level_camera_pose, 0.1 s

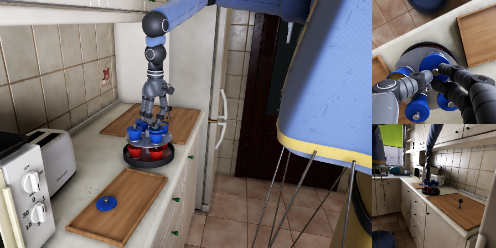R -105 387 958, 0 100 -1, -64 -1 -77, 2, tips 0 -14 175, 15 16 178, -15 6 174. Base. Camera 1462, 2 38 93, 100 -4 0
R474597490500600499436499423002t500500500i500500500m500500500 B500500500

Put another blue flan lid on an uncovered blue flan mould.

R474600489500600499436499423000t500510496i500486495
